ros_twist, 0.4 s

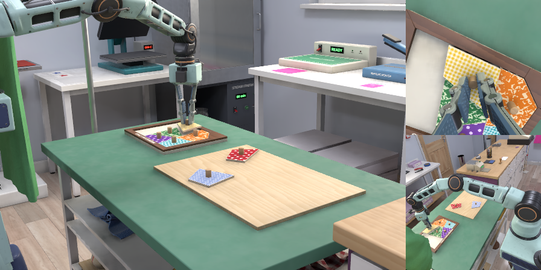R 697 123 56, -1 -1 -100, 64 -77 0, 13. Base. Camera -138 -1324 477, 50 82 -28, 84 -53 -4

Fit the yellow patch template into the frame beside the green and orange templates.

twist: {linear: {x: -0.002, y: 0.001, z: -0.009}, angular: {x: 0.00, y: -0.02, z: 0.00}}
gripper: {position: 0.001}
cmd_vel: {linear: {x: 0.000, y: 0.000}, angular: {z: 0.000}}
